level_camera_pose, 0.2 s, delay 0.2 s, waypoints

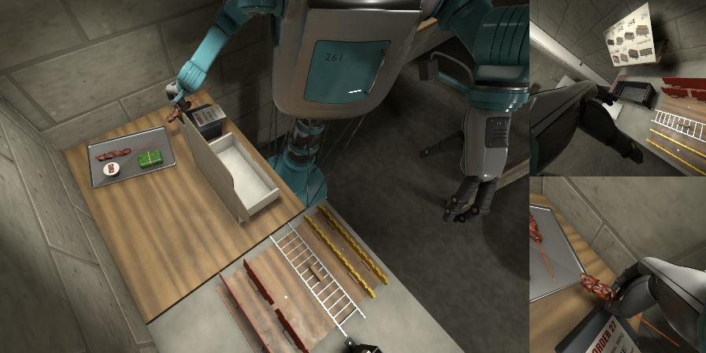R -265 775 712, 1 100 -3, -72 3 70, 19, tips 16 29 124, 21 64 125, 4 62 126. L 317 382 210, 0 100 0, -9 0 100, 96, tips 15 12 123, 21 -106 124, 4 -106 125. Base. Camera 899, 6 87 49, 100 -6 0
R434694428501600497428503570019t500500500i500500500m500500500 L579595302500600500491500600096t500500500i500500500m500500500 B500500500

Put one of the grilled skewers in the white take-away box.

R452695418499600500411500545004t501513497i499493498m500494498
